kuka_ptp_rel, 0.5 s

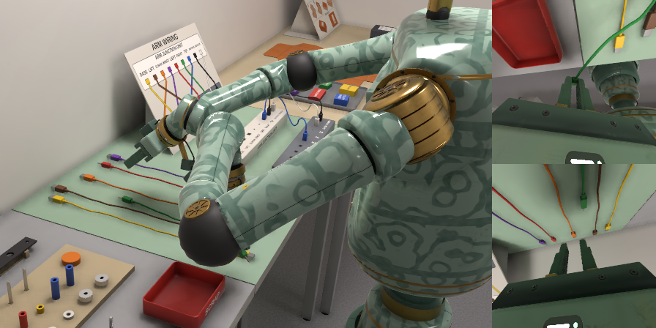R joints 76 6 -91 63 47 -72 97, 673 -17 95, 71 -1 -70, 1 100 0, 23. L joints 60 39 -73 118 130 -139 -75, 322 179 92, -32 14 -94, -41 -91 0, 11. Torso joints 325. Base. Camera 11 1047 729, 30 -84 -45, -92 -37 7

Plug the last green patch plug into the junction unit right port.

R: PTP_REL {A1 -1.92, A2 -7.87, A3 -1.35, A4 -12.04, A5 -2.23, A6 5.34, A7 -1.45}
L: PTP_REL {A1 0.10, A2 0.06, A3 -0.01, A4 0.09, A5 0.12, A6 0.00, A7 0.06}
L: GRIP(0.0)
